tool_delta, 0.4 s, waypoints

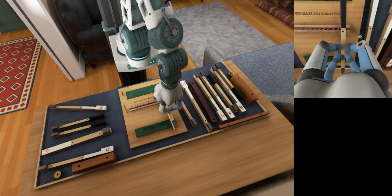R 56 546 319, 0 100 0, 88 0 -48, 17, tips 0 -18 157, 19 0 157, 0 18 157, -18 0 156. Base. Camera 621, -5 83 56, 100 6 0

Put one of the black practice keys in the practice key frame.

R500500501500500500515t500491500i508500500m500508500r491500500
